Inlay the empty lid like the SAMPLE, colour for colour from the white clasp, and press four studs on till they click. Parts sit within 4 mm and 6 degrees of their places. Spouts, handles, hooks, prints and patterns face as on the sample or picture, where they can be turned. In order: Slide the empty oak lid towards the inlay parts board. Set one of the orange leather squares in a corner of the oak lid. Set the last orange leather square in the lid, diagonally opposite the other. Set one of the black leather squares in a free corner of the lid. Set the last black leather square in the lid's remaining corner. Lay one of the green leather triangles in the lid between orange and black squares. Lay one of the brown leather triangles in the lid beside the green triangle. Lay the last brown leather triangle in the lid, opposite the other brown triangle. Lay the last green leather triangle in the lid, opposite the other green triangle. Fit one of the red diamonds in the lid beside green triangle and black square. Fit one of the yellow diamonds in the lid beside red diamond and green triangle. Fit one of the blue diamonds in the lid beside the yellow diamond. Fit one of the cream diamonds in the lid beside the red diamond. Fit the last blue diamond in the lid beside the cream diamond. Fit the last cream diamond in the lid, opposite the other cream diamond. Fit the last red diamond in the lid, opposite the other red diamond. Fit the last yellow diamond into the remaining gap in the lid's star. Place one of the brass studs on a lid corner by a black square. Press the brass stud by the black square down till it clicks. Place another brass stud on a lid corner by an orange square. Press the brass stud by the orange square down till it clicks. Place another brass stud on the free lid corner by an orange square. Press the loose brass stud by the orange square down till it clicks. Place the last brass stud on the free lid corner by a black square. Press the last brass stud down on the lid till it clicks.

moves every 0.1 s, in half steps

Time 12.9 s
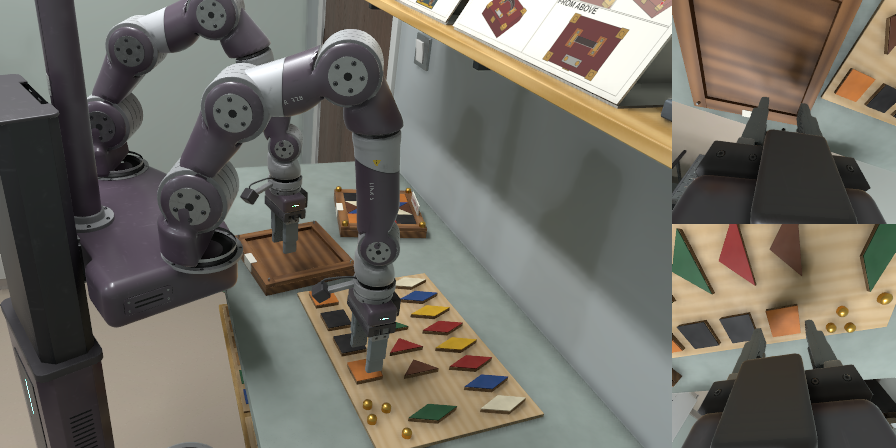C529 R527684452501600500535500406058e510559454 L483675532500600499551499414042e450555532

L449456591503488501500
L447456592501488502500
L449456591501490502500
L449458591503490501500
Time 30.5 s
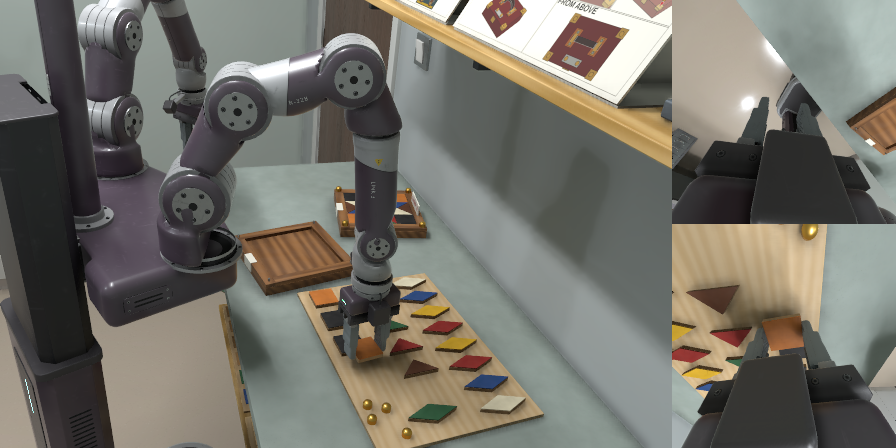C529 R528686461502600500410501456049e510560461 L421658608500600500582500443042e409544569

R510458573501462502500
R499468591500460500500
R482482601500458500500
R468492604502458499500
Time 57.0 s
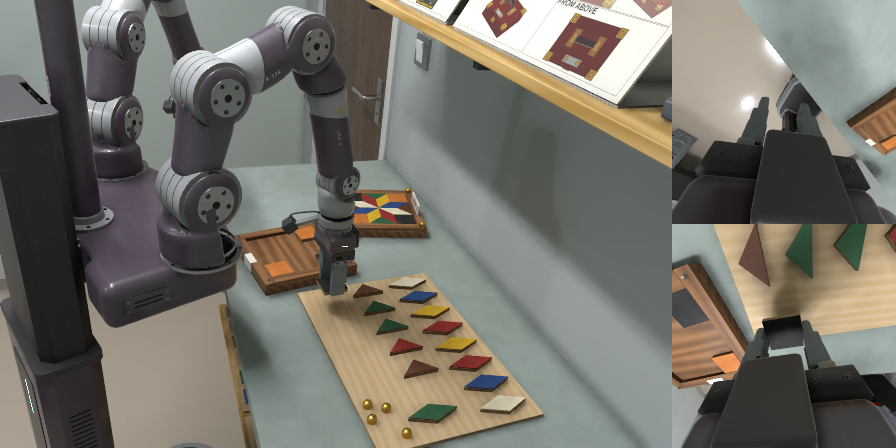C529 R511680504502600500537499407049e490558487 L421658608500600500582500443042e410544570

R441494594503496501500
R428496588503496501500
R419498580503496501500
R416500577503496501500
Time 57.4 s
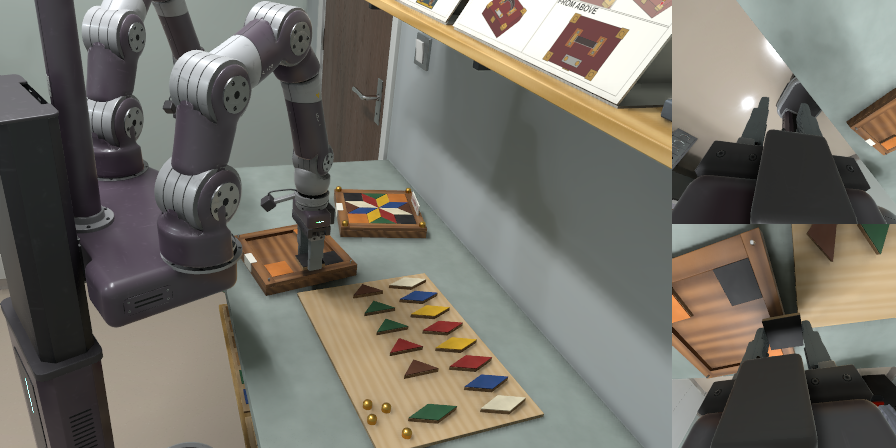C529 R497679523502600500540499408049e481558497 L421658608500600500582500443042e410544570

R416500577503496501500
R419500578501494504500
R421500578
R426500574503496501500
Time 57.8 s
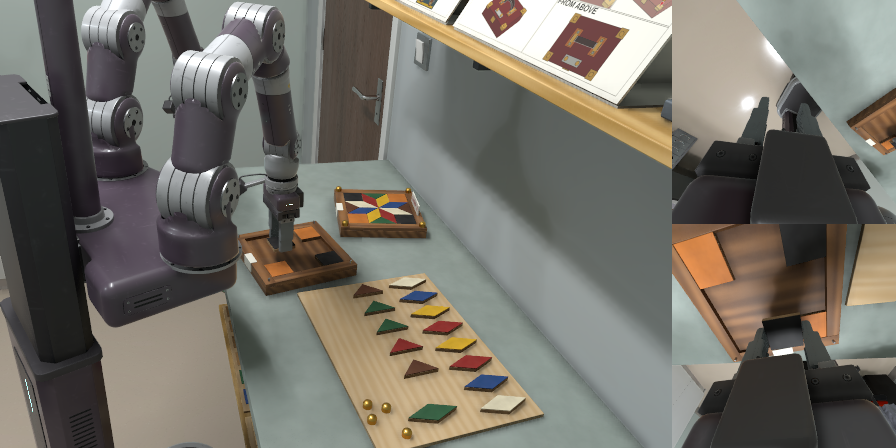C529 R481679539501600500543499410049e470561506 L421658608500600500582500443042e410544570

R438506561503496501500
R451512548
R469518532501496502500
R482520517
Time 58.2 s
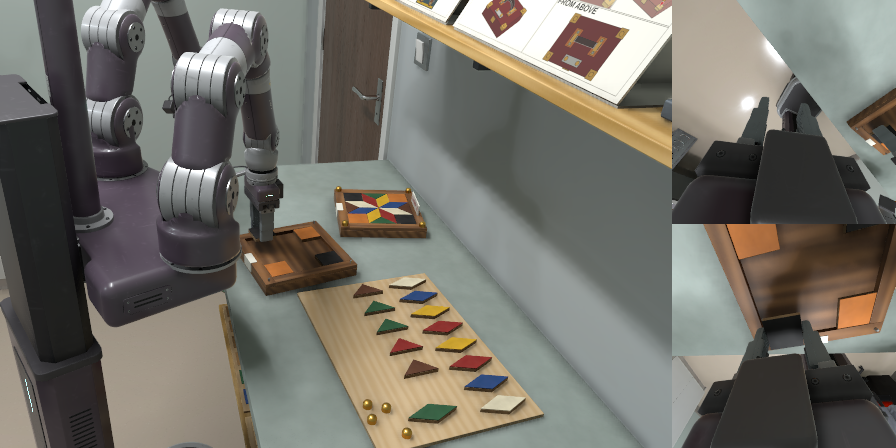C529 R470681550501600500545500411049e464565513 L421658609501600500582500443042e410544570

R492516507503498501500
R498510501
hold
hold
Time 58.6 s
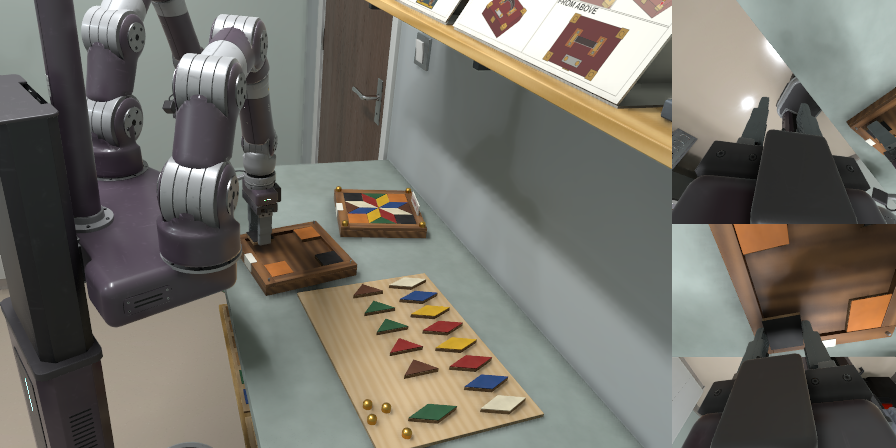C529 R469684551501600501546501411049e464567514 L421658608501600500582500443042e410544570

R499500498
hold
hold
R499502498
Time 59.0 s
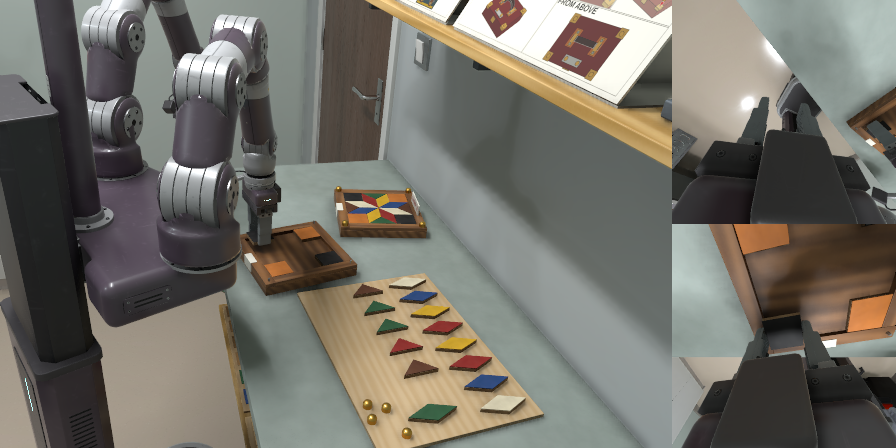C529 R469684551501600501546501411049e464567515 L421658608501600500582499443042e410544570

R497504499
R497506499
R499506498
R501506497
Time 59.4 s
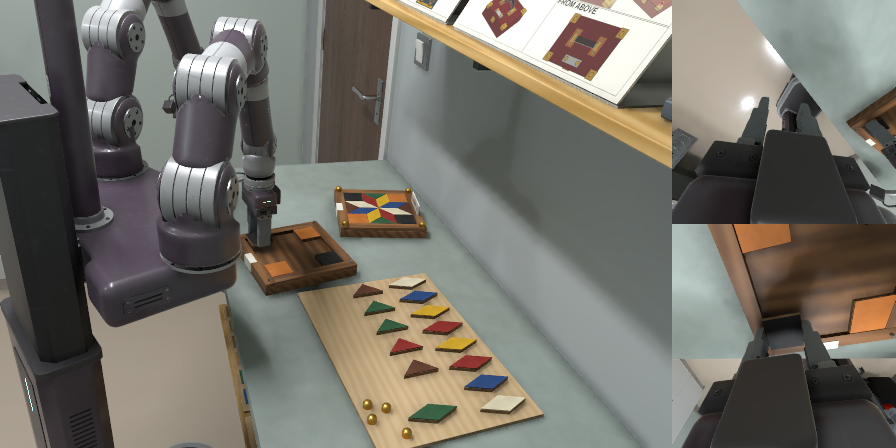C529 R469686552501600501546501411049e464568515 L421658608501600500582499443042e410544570

R501506496
R499504496
R499504496
R497502499
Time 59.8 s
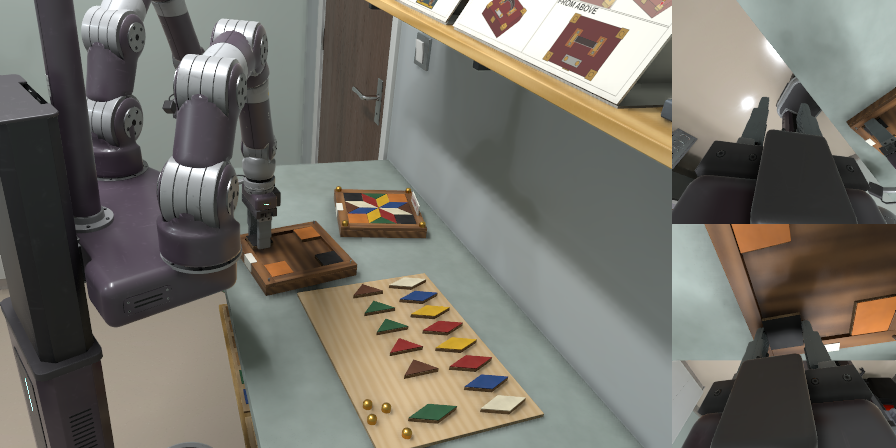C529 R469687552501600501546501411049e464569516 L421658608501600500582500443042e410544570

R496500499
hold
R497498497500500500510
R499498498500500500503
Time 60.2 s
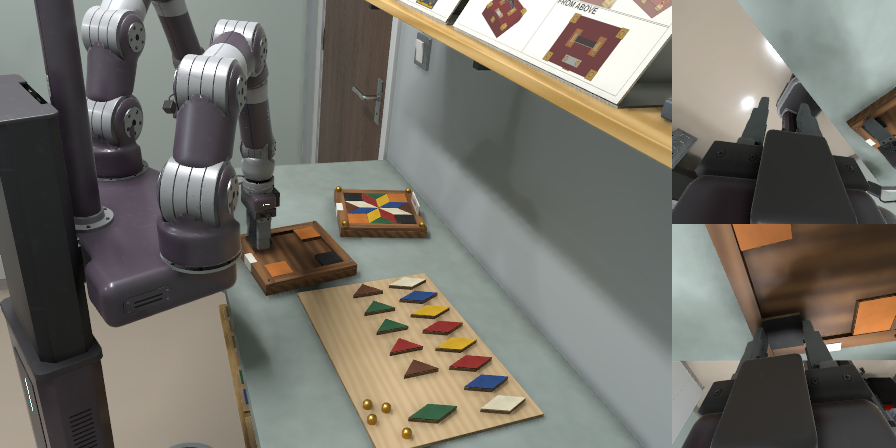C529 R468687552501600501546501411059e464569516 L421658608501600500582500443042e410544570

hold
hold
hold
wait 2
R499488496
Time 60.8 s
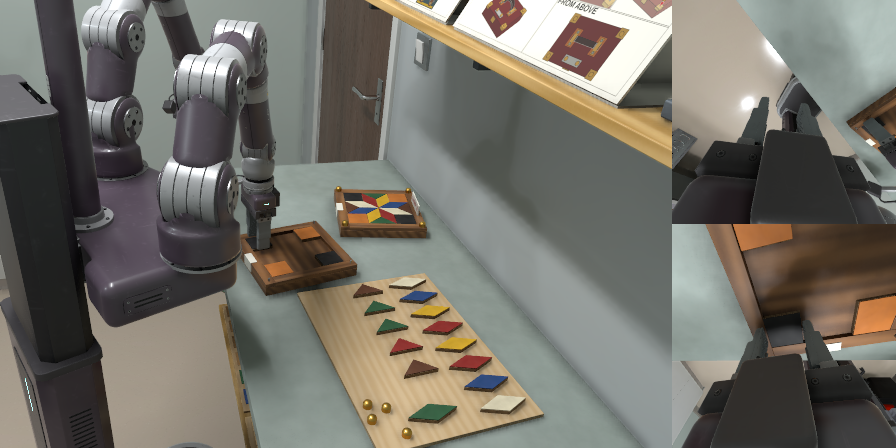C529 R469687552501600501546500411052e464569516 L421658608501600500582500443042e410544570

R501478496
R509468489
R523462482500502500491
R542470467500504500500
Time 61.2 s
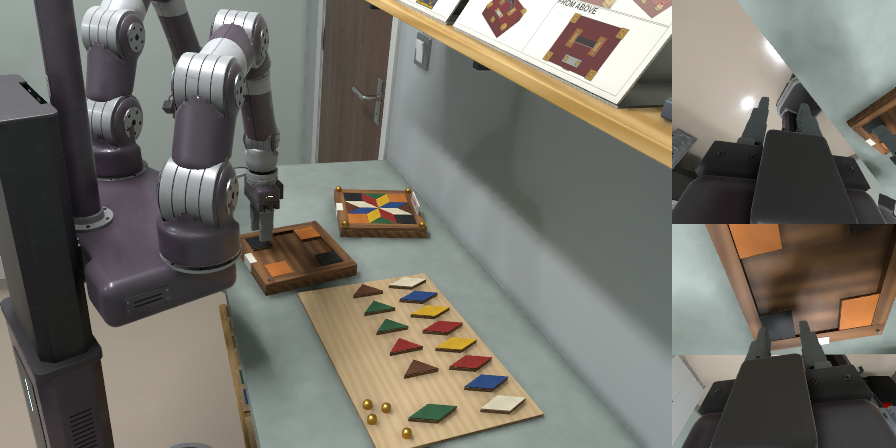C529 R472681549501600501545501411043e465565512 L421658608501600500582499443042e410544570

R557482455
R570494445500504500500
R578498438
R583500434498504501500
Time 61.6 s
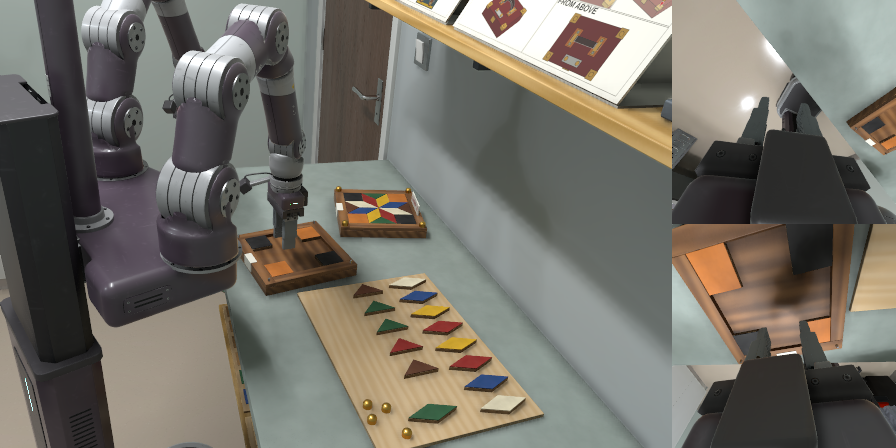C529 R486679538500600501543501410043e473561506 L421658608501600500582499443042e410544570

R583500434497504499500
R584498436499504498500
R583498434499504498500
R583500434499504498500
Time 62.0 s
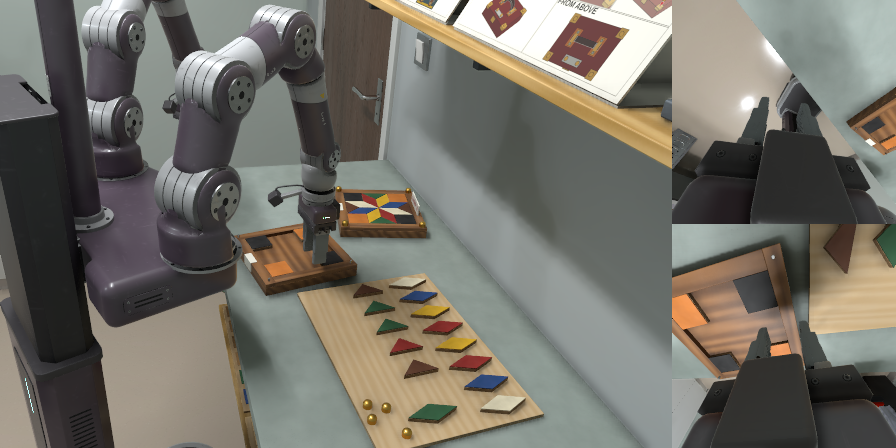C529 R504679525500600501540501408043e484560499 L421658608501600500582499443042e410544570

R584500436499504498500
R584504436
R584508436499504498500
R581514439
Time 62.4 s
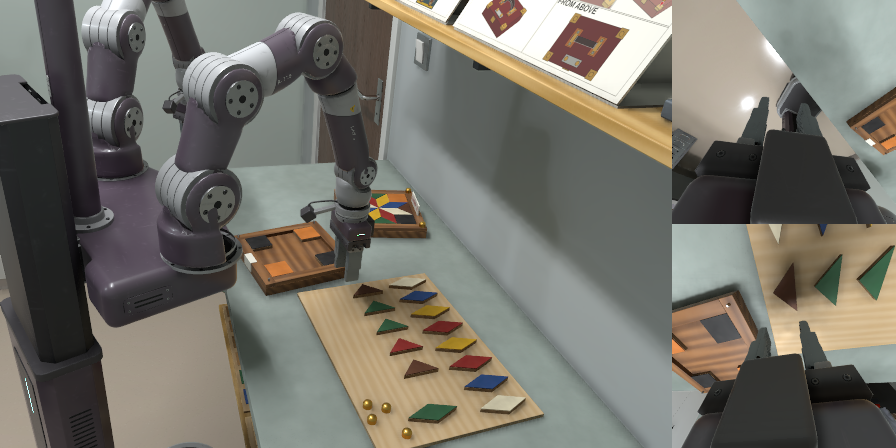C529 R521681511500600501538501407043e494561491 L421658608501600500582499443042e410544570

R578518442499504498500
R566520450499504498500
R552520459
R531520473499502498500
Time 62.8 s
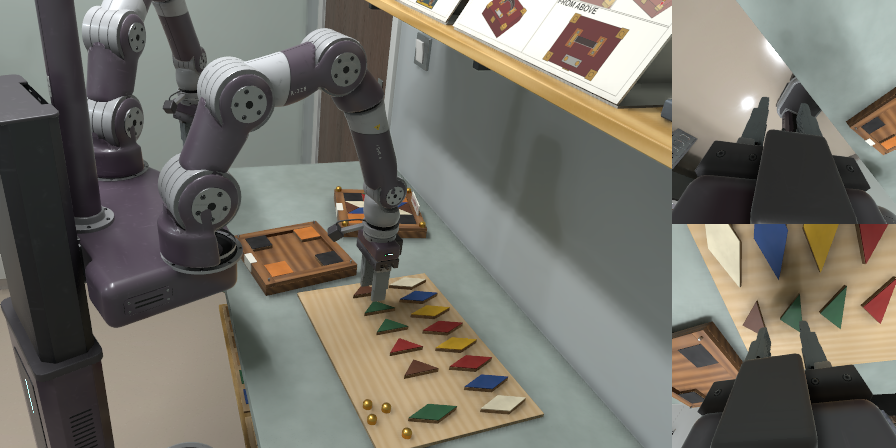C529 R533685502500600501536501407043e504565485 L421658608501600500582500443042e410544570

R518520483499502498500
R508516493
R503510497499502498500
R499504498
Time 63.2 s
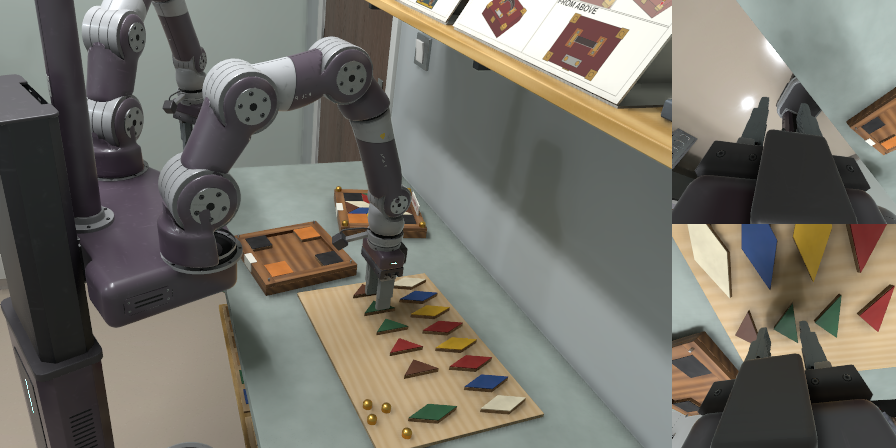C529 R535688501501600501535501406043e507568485 L421658608500600500582500443042e410544570

hold
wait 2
R499500498
R499504498
R499508498
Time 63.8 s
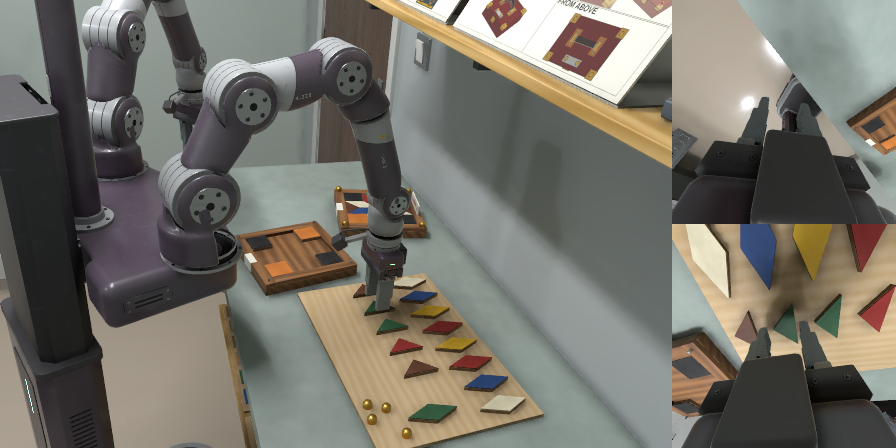C529 R535689501501600501535500406043e507569485 L421658608500600500582500443042e410544570

R499510498498500501500
R499510498
R500510500
R499510498
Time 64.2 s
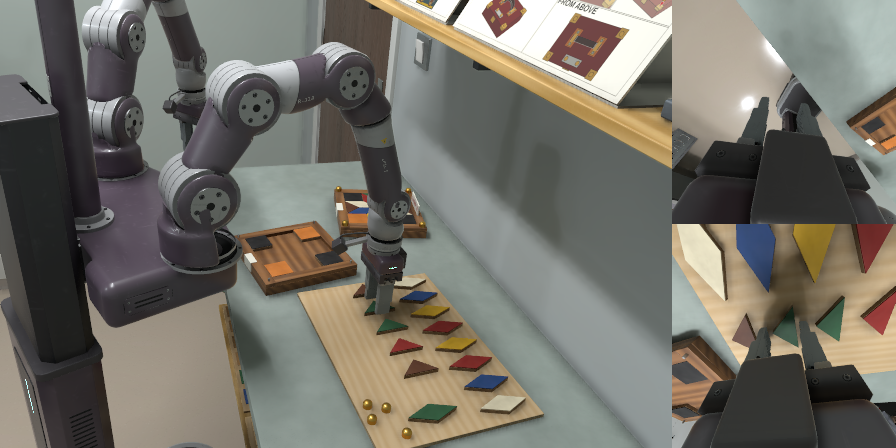C529 R535691501500600500535500406043e508571486 L421658608500600500582500443042e410544570

R499508498
R499504498
hold
hold
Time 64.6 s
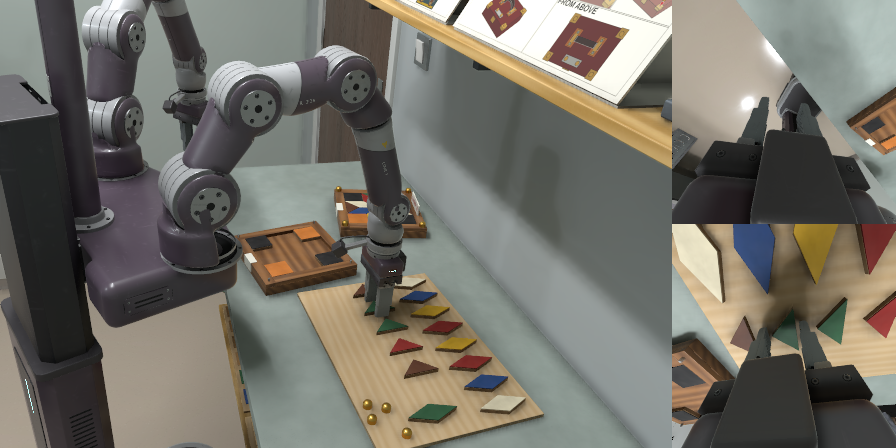C529 R535692501500600500535500406043e508572486 L421658608500600500582500443042e410544570

R499500498502500499487
hold
R499498498
hold
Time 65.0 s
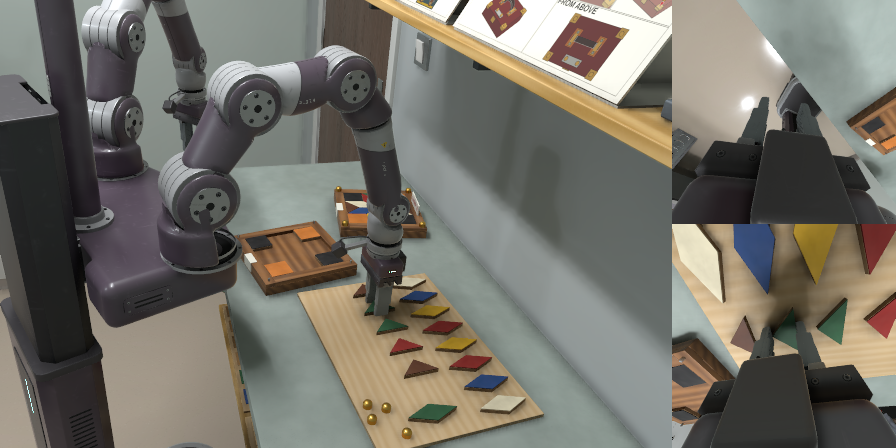C529 R535692501501600501535500406034e508572486 L421658608500600500582500443042e410544570

R499498498500500500495
hold
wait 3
R499488498
R498476501
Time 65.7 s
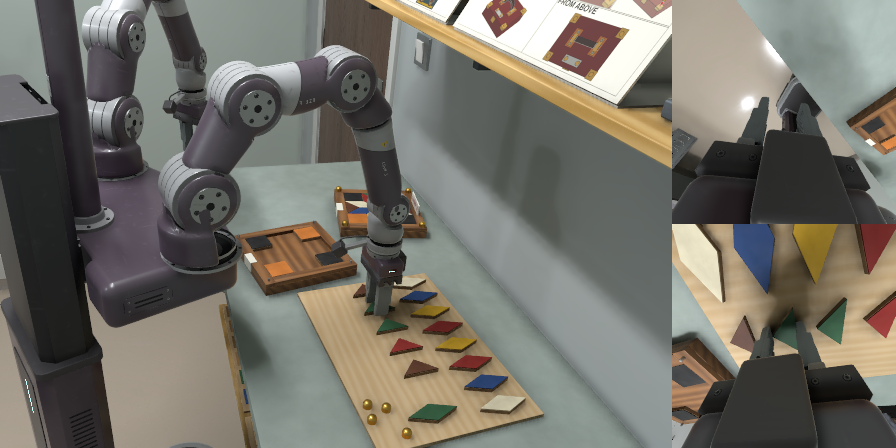C529 R535692500501600500535500406034e508571486 L421658608500600500582500443042e410544570

R487464506500498500500
R475458515500496500500
R458456527500496500500
R446458539500496500500
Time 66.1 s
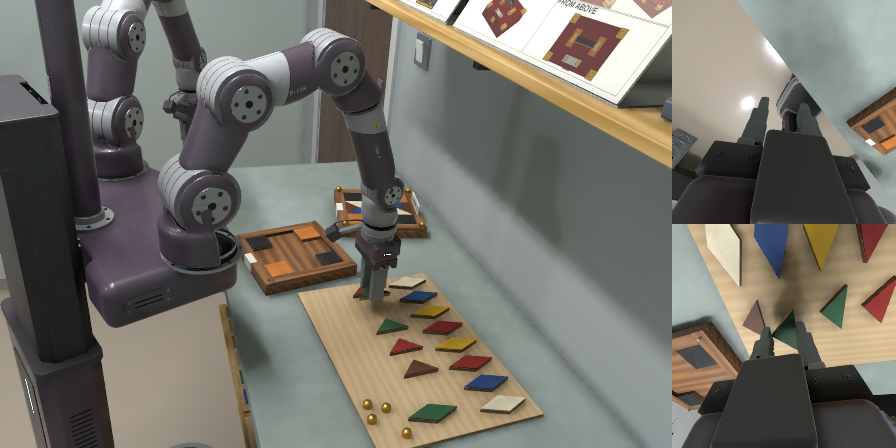C529 R531684504501600500536500407034e502564486 L421658608500600500582500443042e410544570

R433470550501494502500
R426482555501494502500
R420494557501494502500
R420498557501494502500
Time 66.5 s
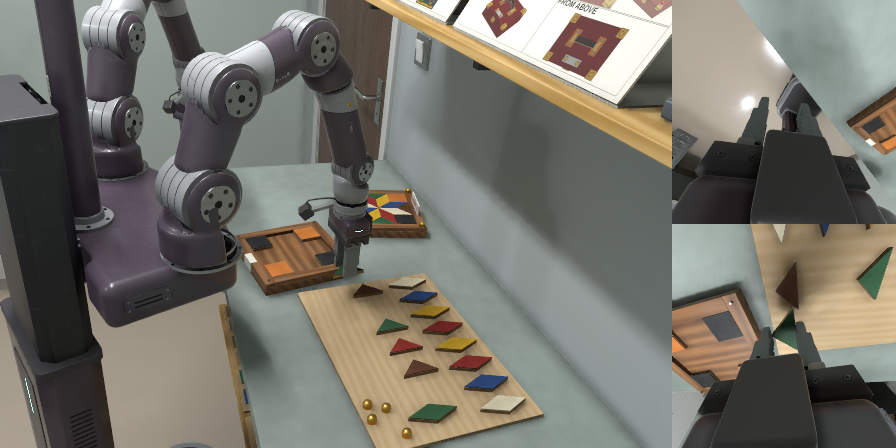C529 R516679515501600500540500408034e492560492 L421658608500600500582500443042e410544570

R422500556501494502500
R428500554
R437506545503496501500
R451514536503494501500
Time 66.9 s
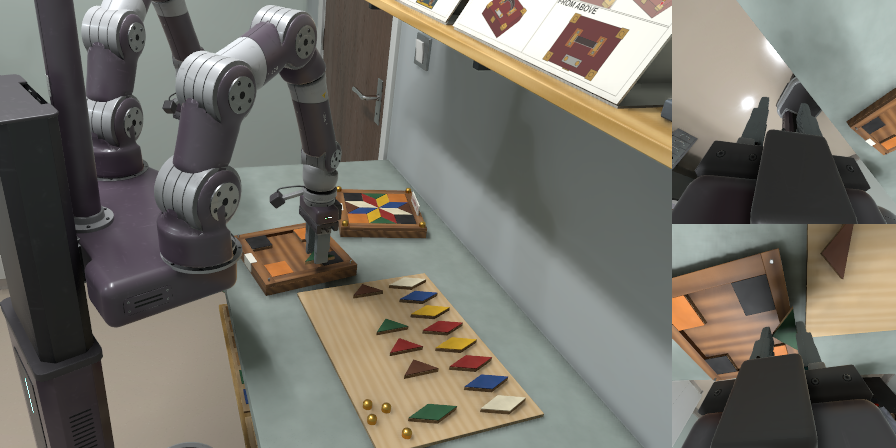C529 R501680527501600500543500410034e483560500 L421658608500600500582500443042e410544570

R469518521
R483520512501496502500
R491516505
R496510499
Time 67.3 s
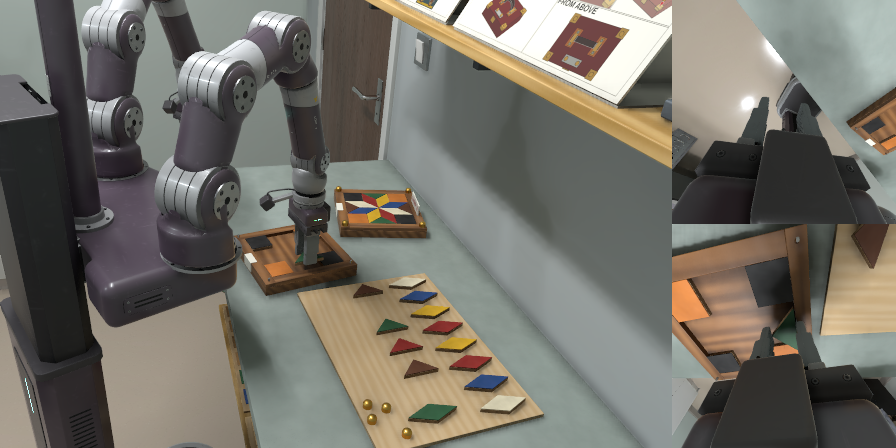C529 R497684530500600500546500411034e482563504 L421658609500600500582500443042e410544570

R499504498
hold
hold
hold
R501500496
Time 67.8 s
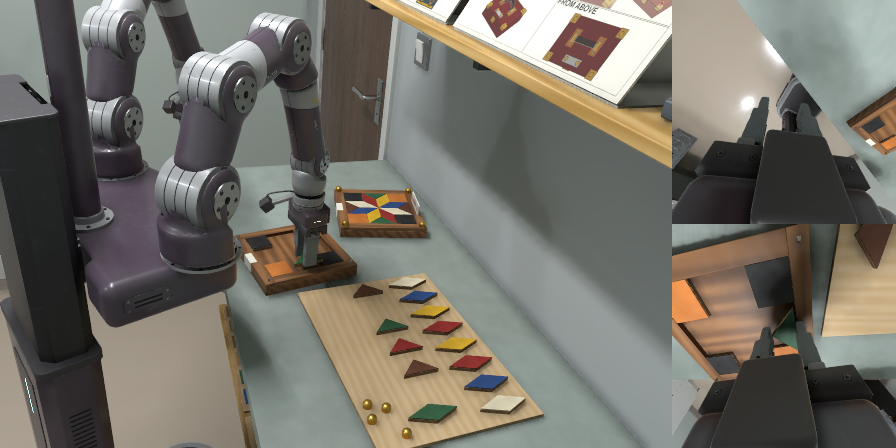C529 R497684530500600501546500411034e482564504 L421658608501600500582500443042e410544570

R501504496
R501508496
R501510496
R501508496
